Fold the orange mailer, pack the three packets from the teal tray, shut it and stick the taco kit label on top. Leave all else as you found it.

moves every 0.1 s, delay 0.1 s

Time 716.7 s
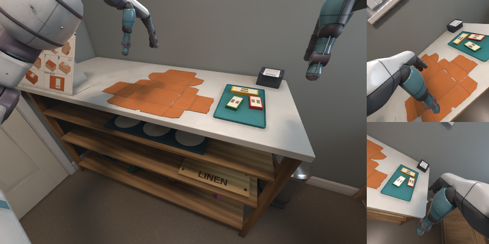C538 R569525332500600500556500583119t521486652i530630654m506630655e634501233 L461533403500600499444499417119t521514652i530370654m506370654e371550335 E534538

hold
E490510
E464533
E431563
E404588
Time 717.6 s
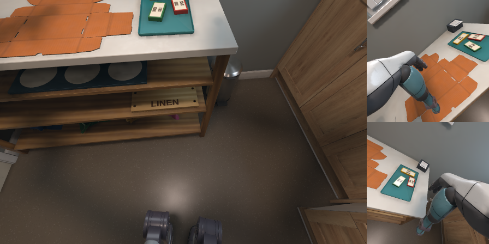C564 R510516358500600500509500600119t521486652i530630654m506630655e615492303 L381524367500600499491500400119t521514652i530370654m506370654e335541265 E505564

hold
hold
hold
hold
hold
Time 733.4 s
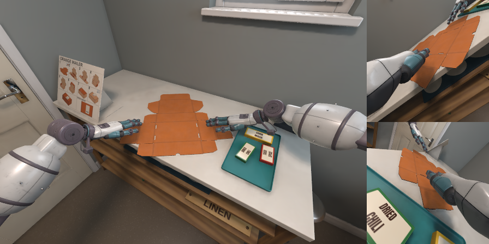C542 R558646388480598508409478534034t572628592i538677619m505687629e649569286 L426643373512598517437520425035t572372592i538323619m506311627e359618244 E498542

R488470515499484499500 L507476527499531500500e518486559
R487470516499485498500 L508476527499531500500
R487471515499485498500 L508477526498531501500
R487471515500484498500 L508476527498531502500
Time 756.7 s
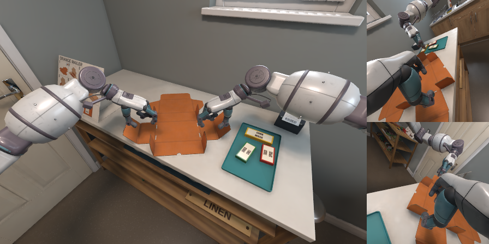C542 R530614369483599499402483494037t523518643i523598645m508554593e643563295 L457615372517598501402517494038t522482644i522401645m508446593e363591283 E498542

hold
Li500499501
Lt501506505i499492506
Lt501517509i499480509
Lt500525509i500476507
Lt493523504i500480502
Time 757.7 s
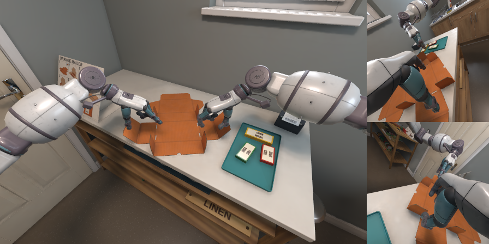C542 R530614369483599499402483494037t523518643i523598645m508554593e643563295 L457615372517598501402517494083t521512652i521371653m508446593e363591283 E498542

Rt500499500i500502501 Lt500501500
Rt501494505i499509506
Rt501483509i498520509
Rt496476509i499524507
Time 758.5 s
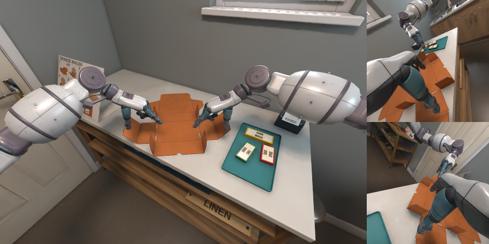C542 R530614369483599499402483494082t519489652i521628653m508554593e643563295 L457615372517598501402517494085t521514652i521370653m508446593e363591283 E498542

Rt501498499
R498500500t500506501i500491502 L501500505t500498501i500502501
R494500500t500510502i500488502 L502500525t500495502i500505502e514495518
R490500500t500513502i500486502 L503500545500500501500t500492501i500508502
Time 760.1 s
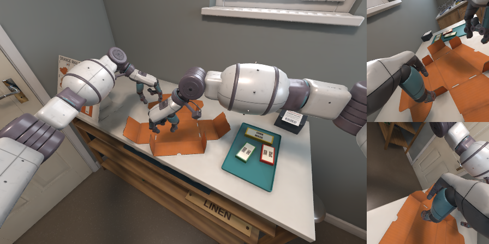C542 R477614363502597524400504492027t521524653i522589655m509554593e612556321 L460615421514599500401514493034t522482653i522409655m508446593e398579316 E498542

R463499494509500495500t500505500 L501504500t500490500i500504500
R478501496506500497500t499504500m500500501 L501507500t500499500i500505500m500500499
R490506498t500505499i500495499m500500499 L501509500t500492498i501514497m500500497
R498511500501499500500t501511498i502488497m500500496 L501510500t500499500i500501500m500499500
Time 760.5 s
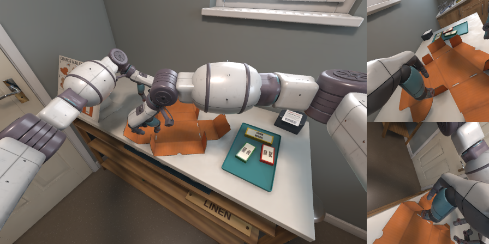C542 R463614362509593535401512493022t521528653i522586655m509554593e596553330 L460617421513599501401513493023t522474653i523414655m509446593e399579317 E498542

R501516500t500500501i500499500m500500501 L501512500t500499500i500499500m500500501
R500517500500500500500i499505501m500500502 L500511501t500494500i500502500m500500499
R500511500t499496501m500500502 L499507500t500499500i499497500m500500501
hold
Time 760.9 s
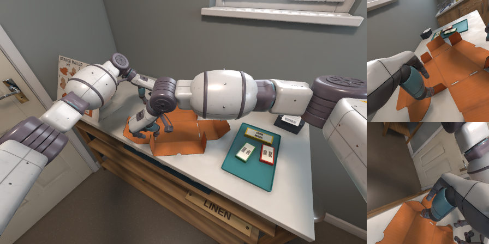C542 R463621362509593535401512493019t521530654i523584654m509554593e595557330 L460622421513599501401513493017t522469653i523418654m509446592e399581316 E498542

Li499495501
hold
hold
R500502500t500501500 L500501500
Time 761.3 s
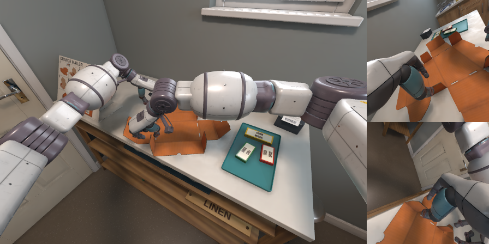C542 R463621362509593535401512493020t521530653i522586655m509555593e595557330 L460622421513599501401513493020t521470653i522414655m509445593e399581316 E498542

R500507500t500504500i500496500 L500507500t500496500i501504500
R500513500t500505500i501495500 L499514501t500495500i501506500
R500516500t500505500 L499517501
R500516500t500504500i501495500e498505500 L500515501500501499500t500496500i500505500
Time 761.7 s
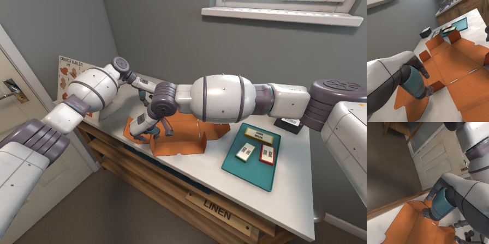C542 R463625362509593535401512493014t522534653i523582655m509554592e595559330 L460626421513599501401513493015t521467653i523418655m509445593e400583316 E498542

R499516500t500504500i500496500 L500515500i500505500
R499515500500500499500t500504500i500496500 L499515500t500497500i501505500
R500510500500500499500t500504500i500495500 L499509500t500497500i501506500
Rt500504500i501495500 L500503500t500497500i501505500
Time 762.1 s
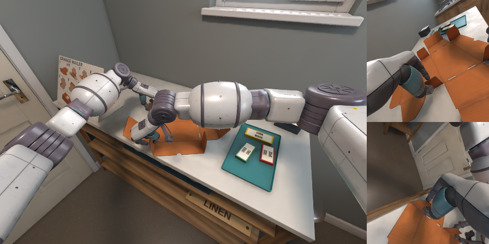C542 R463631362510593535401513493007t522538653i523578655m509554592e593562329 L460632421514599501401514493008t522463653i524423655m509445593e401585316 E498542

Rt500504500i501495500 Lt499497500i500505500
Rt500504500i501495500 Lt499496500i500505500
Rt499504500i500495500 Lt500496500i501505500
Rt499504500i500495500 Lt501496500i501506500
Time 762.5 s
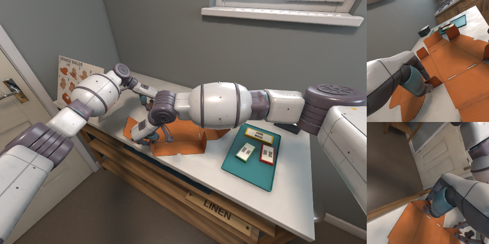C542 R463631362510593535401513493000t522543653i524572655m509554592e593562329 L460633421514599501401514493002t521459653i524429655m509445593e401586316 E498542

Rt499504500i500495500 Lt500496500i500505500
Rt500504500i501495500 Lt500496501i500504500
Rt500505500 Lt500496500
Rt501503499i501496499 Lt500500499i500503499
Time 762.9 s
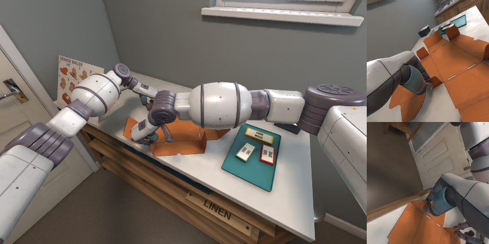C542 R463631362510593535401513493000t521546654i525567656m509554592e593562329 L460632421514599501401514493000t521456654i525434655m509445593e401586316 E498542

Rt501509497i501491496m500500497 Lt500494498i501507498m500500498
Rt502514495i503485494m500499496 Lt501488496i502512496m500501496
Rt502515495 Lt502483495i503514495
Ri503484495m500500496 Li502513495m500500496
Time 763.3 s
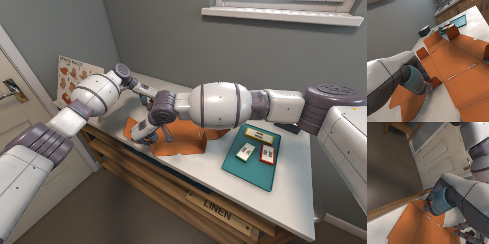C542 R463631362510593535401513493000t522548653i526566655m509554589e593562329 L460633421514599501401514493000t522456653i525437655m509446591e401586316 E498542

R500498502t501514495i501484494m500500496 L500498498t501482494i502515494m500500496
R500497505501499501500i501484494m500500496 L501497495500501501500m500500496
R500495509501498501500t501515495m500500496 L501496491500502501500i503516494m500500496
R501494512501497502500 L502496488500503502500
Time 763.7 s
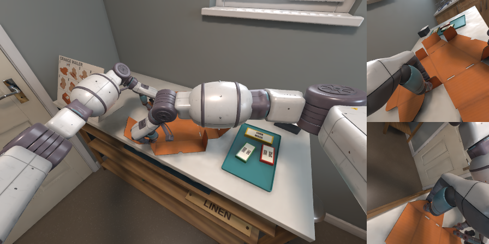C542 R463630363509593536401512492000t521548653i525565655m509554585e594562329 L460632420513599501401513494000t521454653i525436655m509446586e401586315 E498542

R501494516501497502500m500500496 L502496485500503502500t502485495m500500496
R501495520502497503500 L503497482499503503500e486501493
R500497523502497503500i503486495m500501497 L503499479499503504500t503485495m500500496e484501492
R500499525502498504500 L503501477499503504500e485503490
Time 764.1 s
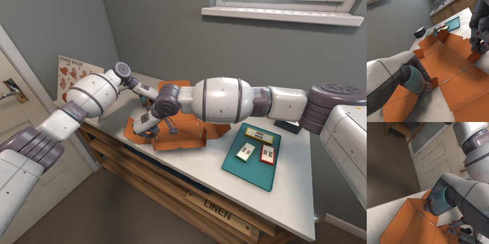C542 R463628370504593537401509488000t522548653i525565655m509554581e595561329 L461630413509600501400509498000t520453653i526436655m509446582e396586312 E498542

R500502525502499504500 L504504477499502503500
R501506525502499504500 L504508478499501503500t504485495m500498499
R501509523503500504500 L504511479499500504500
R500510521503501503500e499506499 L502514482
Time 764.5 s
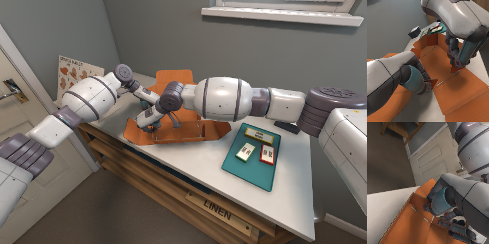C542 R463629380498592539401503486000t522548653i527565655m509555579e595564329 L462631405504600501400504500000t520453653i526436655m509445579e389589308 E498542

R500511518502501502500 L502515485498499502500
R500511515502500502500 L501515489498499502500
R500509511502500502500 L502513492499499502500
R500506508 L503512494499499501500
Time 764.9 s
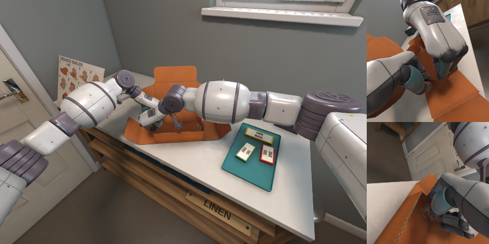C542 R463633386495591541401500487000t522548653i527565655m509555579e594567328 L463636399500600501400500498000t521453653i526436655m509444579e386591305 E498542

R500504505 L505511495499497500500
L504511496499496500500
L503510497499497500500
hold
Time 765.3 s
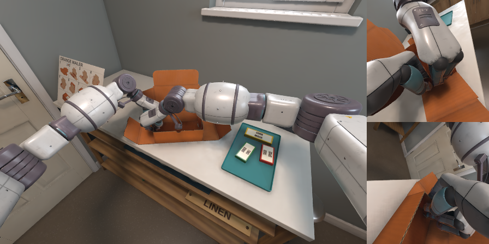C542 R463634387494591541401500488000t522548653i527565655m509555579e594568329 L464638398500600501400500494000t521454653i526436655m509443577e385593303 E498542

L500507499t505484495m500501501
hold
Rt501512496i501489496m500501499
R500501503t500504499i500496499m500500499
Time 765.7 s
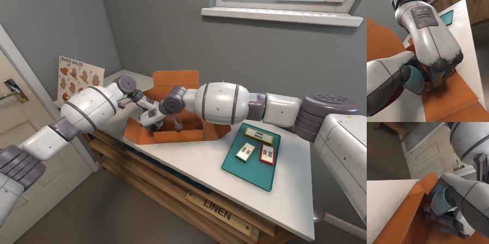C542 R463634387494591541401500488000t522548653i527565655m509555579e594568328 L464638397500600502400500493000t521454653i526437655m509443577e384594302 E498542

R500500503t500499500i500501500m500499500
Rm500499501
R500499502
Rt500500499i500504500
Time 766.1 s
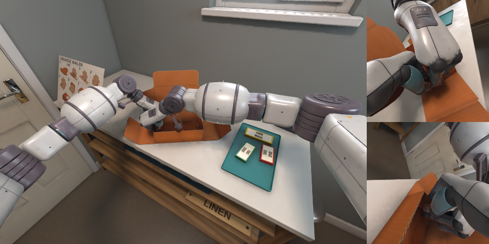C542 R463634387494591542401500488000t523545654i527564655m509555579e594568328 L464638397499600502400500493000t521454653i526437655m509443577e384594302 E498542

R499496501t499499499i499507500
R497479497t499495499i499512500m500500504
R496463491t498490500i497518499m500500507e504479503
R499460489t499489500m500500507
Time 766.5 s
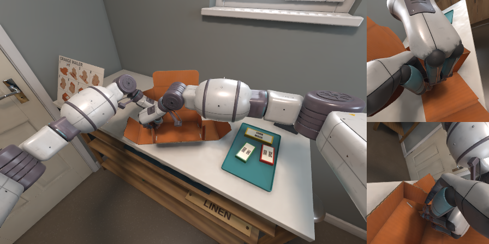C542 R462627386494591542401500488001t522542653i526571655m509554582e594566328 L465638397499600502400500493000t521454653i526437655m509444577e384594302 E498542

R503468489t499491500i497510500m500500508
R508482492m500500506 Lt506483495i502515494
R513494494498501500500t500499500i499501500m500499504
R519500496497501500500m500500503
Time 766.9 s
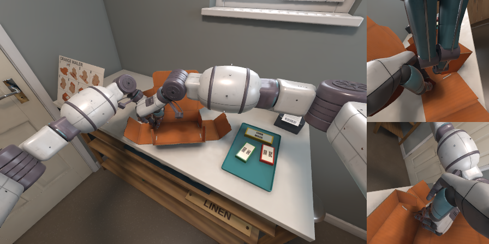C542 R464616381495591542401500488017t521532653i523584655m509554591e598559328 L465638397500600502400500493000t521454653i525437655m509444577e384594302 E498542

R526500497495501501500
R534500499493502501500e526498488
R540500501491502501500e528497486
R547501503489502501500e531500483
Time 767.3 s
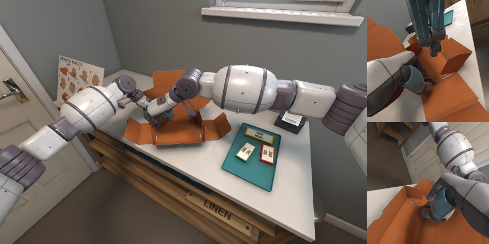C542 R477615380495594535401498490016t521532653i523584655m509554593e607558324 L465638397499600502400500493000t521454653i525436655m509444577e384593302 E498542

R553501505488503501500e533503480
R560502507487504501500e533504477
R566501509485504502500e532504476
R572502510484504502500e531502476
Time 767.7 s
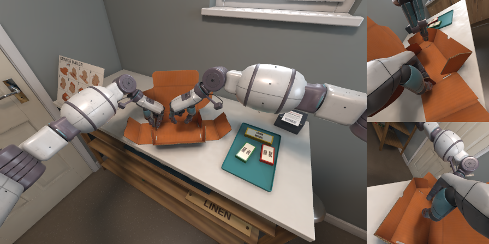C542 R501616381493598518400494496016t521532653i523584655m509554593e621560316 L464638397499600502400500493000t521454653i525436655m509444577e384594302 E498542

R571504510484504501500
R546501508490502500500
R516501503496500500500
hold
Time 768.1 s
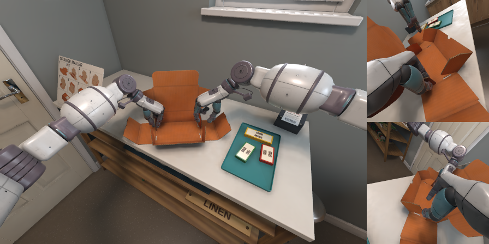C542 R524616383491600501400491501016t521532653i523584655m509554593e632561307 L464638397499600501400499493000t521454653i525436655m509444577e384594302 E498542

hold
hold
hold
R501501502
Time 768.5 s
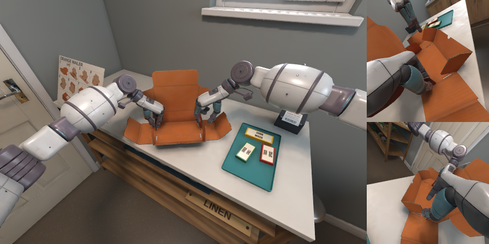C542 R524616383492600500400492501016t521532653i523584655m509554593e632561307 L465638397499600501400500493000t521454653i525436655m509444577e384594302 E498542

R501501502
hold
hold
R500508500t500503500i500497500 Lt506484495i502514495
R501516500t500505500i500495500 Lt506485495i502513495
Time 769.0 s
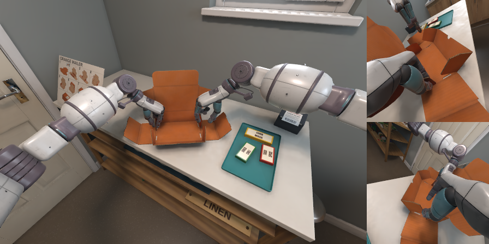C542 R525616383492600500400492501016t521532653i523584655m509554593e632561307 L465638397499600501400500493000t521454653i525436655m509444577e384594302 E498542

R501519499
R501517499t500504500i501495500 Li502512496
R500518499t500504500i501495500e499504500 Lt506486496
R500517499i501495500
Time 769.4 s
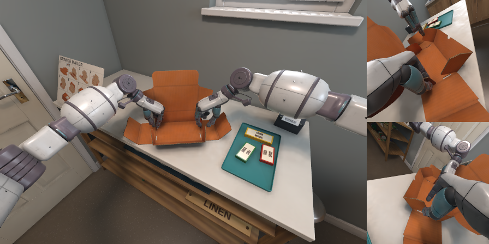C542 R525623383492600500400492501009t522537653i523579655m509554593e632565306 L465638397499600501400500493000t521454653i525436655m509444577e384594302 E498542

R500510500t500504500i500495500
Rt500504500i500495500 Li502511496
Ri500495500
R500501500t500504500i501495500
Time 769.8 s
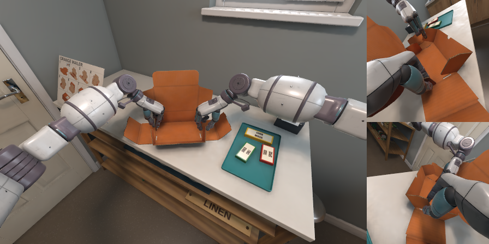C542 R525628383492600500400492501002t522541653i524573655m509554593e632566306 L465638397499600501400500493000t522454653i525437655m509444577e384594302 E498542

Rt500504500i501495500
Rt500504500i501495500
Rt499504500i500496500
Rt499500500
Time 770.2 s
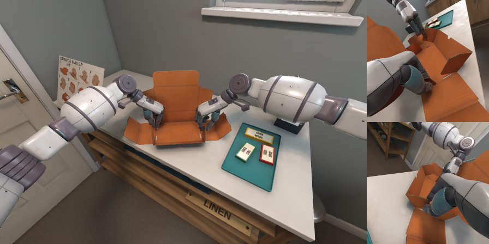C542 R525628382492600500400492501000t522546653i525568655m509554593e632566306 L465638397500600501400500493000t522455653i525437654m509444577e384594302 E498542

Rt500504499i501495498m500500499
Rt501508497i502491496m500500496
Rt502512496i502489496
R500501502499500500500m500500496
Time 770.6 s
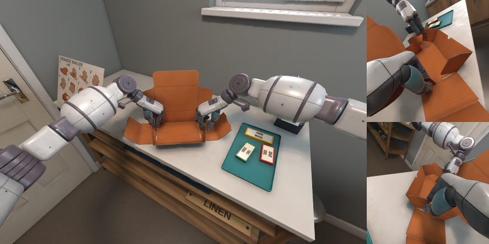C542 R525628382492600500400492501000t522546653i525566655m509554592e632566306 L465638397500600501400500493000t522455653i525437654m509444577e384594302 E498542

R500502506497500502500m500500496
R500503510495500504500i502489496m500500496
R500506513493500505500m500500496
R499508515492500506500m500500496
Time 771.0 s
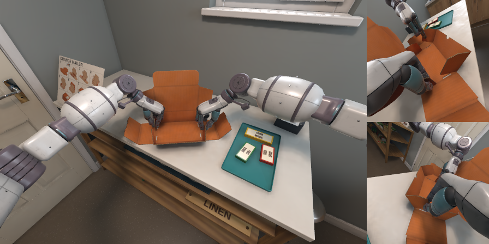C542 R525629384489599496401489501000t522547653i525566655m509554586e630568307 L465638397500600501400500493000t522455653i525437654m509444577e384594302 E498542

R499510515492501506500
R499512515492501507500m500500496
R500513514491500507500
R499514512490499506500e479512512
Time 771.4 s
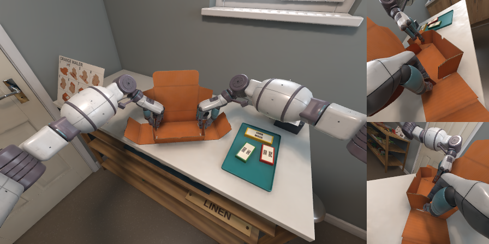C542 R525631390479596484402479504000t522548653i526565655m509554582e624574311 L465638397500600501400500493000t522455653i525437654m509444577e384594302 E498542

R498514509492499503500t500510497m500501498e482508510 L499505500
R499514506496500501500e487507506 L499504500
R499514504e492506502 L499503500
R500514502500500500500e495506501
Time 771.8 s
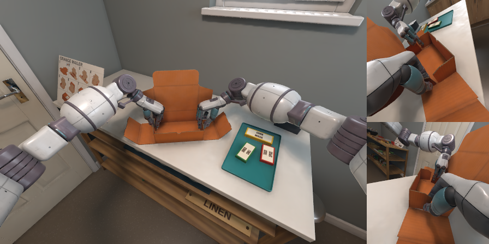C542 R524636393473593473404474506000t522548653i526566655m509555579e616578314 L465638397500600501400500493000t522455653i526437654m509444577e384593302 E498542

R500514501e496505501
R499514502e496505502
R497514502 L500503502
R496514502498499498500
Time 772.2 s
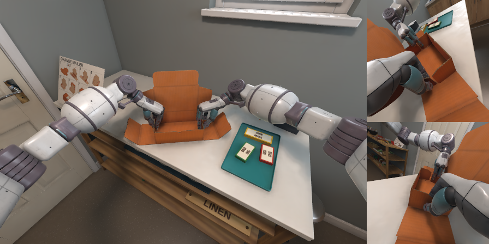C542 R524637395473593475404473505000t522549652i525567655m509556577e615578316 L464638398500600501400500493000t522455653i526437654m509444577e384594303 E498542

R494513502497499497500
R492513501497499496500
R491512501497499496500
R490512501497499496500
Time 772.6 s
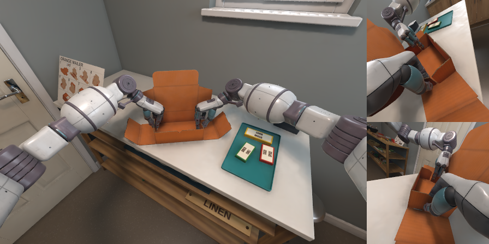C542 R521637395476594475403476504000t521549652i526566655m509556576e614578317 L464638397500600501400500493000t522455654i526437654m509444577e384594303 E498542

R493512501497499497500
hold
hold
hold
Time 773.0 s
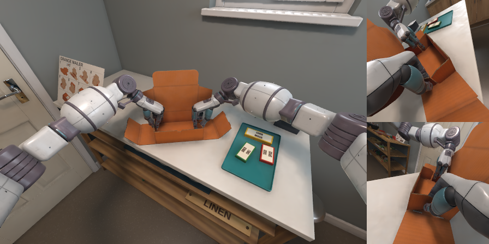C542 R519637394480595475402480503000t521548653i526566655m509556576e612577318 L464638397500600501400500493000t522455654i526437654m509444577e384594303 E498542

L500502502t502492498i500504499
L500501502t500499500i500499500m500500501
Lt500501500m500500501
L500500502i500499500m500500499
L500499502t501501500m500500499
L500495502i500497501
L499480501t501504499i499493501m500500501e496488503
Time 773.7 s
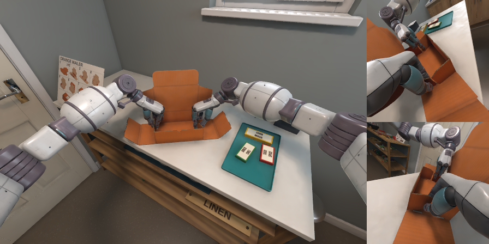C542 R519637394480595474402480503000t521548653i526566655m509556576e612576318 L464638397500600500400500493000t521458654i525437654m509444577e384594303 E498542

L499465501t500507499i498485501m500501507e494482504
L498462500t500510499i497480500m500503509e494483504
L496470498499500499500t500510500i498482498m500502510e493489501
L483476495500500494500t499510500i498487499m500502506e483496490
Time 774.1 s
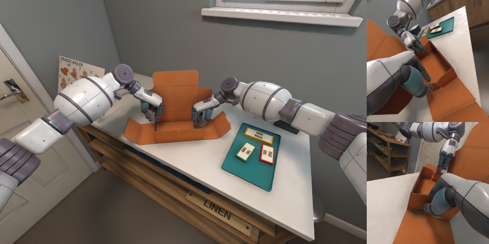C542 R519638395480594474402480503000t521548653i526566655m509556576e611577318 L464625397500600500400500493008t522464653i524426656m509446583e382588304 E498542

L468481490500500489500t499506500i499495500m500501504
L452488487500500485500t500503500m500500503
L445493487501500482500t500499500
L446504491501500483500t500498500m500499502
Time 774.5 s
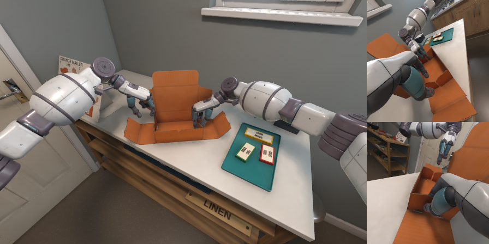C542 R519637394480595474402480503000t521548653i526566655m509556576e611576318 L452615392514599501401514493022t521473653i522414655m509448590e372588296 E498542

L452515495500500486500t500497500m500499502e482511473
L456527499499500489500
L458532502500500491500
L474524503500500495500t500499500
